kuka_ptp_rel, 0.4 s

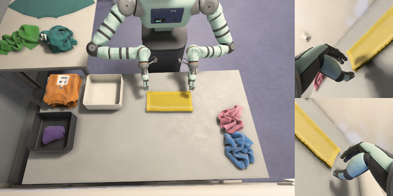R joints 58 55 -70 135 36 -108 125, 472 -133 817, 35 1 -94, 94 0 35, 35, tips 12 15 104, 18 63 105, 3 63 105. L joints 34 40 -42 133 28 -106 95, 481 136 816, 34 0 -94, -94 0 -34, 35, tips 13 -16 104, 18 -63 105, 3 -63 105. Torso joints 174. Base. Camera 1013 -107 1797, -42 -2 -91, 2 100 -3

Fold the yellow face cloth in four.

R: PTP_REL {A1 -0.03, A2 -0.09, A3 -0.03, A4 -0.07, A5 -0.07, A6 -0.02, A7 0.01}
R: GRIP(35.4)
L: PTP_REL {A1 -0.19, A2 0.39, A3 0.31, A4 0.31, A5 0.22, A6 0.12, A7 -0.11}
L: GRIP(34.7)
